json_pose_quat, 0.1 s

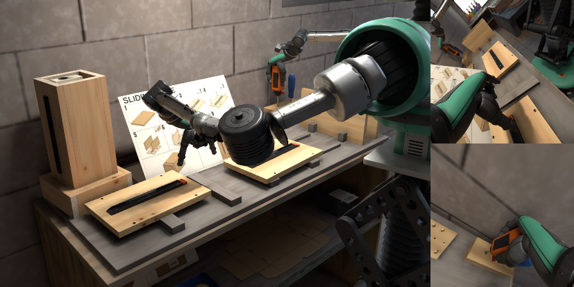R 683 -369 1019, 5 -3 -100, 99 -15 5, 36, tips 6 17 124, 21 67 125, 5 70 126, -12 74 122, -28 66 109. L 470 301 972, 1 0 -100, 16 99 0, 71, tips 15 11 123, 15 -105 124, 6 -44 74, -10 -40 66, -21 -39 59. Base. Camera -308 1040 1454, 64 -67 -38, -73 -68 -3
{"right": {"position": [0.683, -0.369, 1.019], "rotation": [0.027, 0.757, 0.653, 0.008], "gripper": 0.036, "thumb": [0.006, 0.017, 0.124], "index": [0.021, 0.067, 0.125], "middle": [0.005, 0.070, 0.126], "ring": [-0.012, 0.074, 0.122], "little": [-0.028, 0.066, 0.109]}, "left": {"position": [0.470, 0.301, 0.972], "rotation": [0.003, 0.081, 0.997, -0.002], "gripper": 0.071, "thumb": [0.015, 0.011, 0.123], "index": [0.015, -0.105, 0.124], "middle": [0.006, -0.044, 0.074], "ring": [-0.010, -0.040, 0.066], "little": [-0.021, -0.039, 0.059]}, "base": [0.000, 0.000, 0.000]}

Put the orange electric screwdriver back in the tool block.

{"right": {"position": [0.687, -0.370, 1.001], "rotation": [0.026, 0.757, 0.652, 0.011], "gripper": 0.021, "thumb": [0.016, 0.043, 0.119], "index": [0.021, 0.056, 0.122], "middle": [0.005, 0.063, 0.124], "ring": [-0.013, 0.072, 0.121]}, "left": {"position": [0.472, 0.299, 0.972], "rotation": [0.001, 0.081, 0.997, -0.001], "gripper": 0.072, "thumb": [0.015, 0.013, 0.123], "index": [0.015, -0.106, 0.124], "middle": [0.006, -0.043, 0.074]}, "base": [0.001, 0.000, 0.000]}
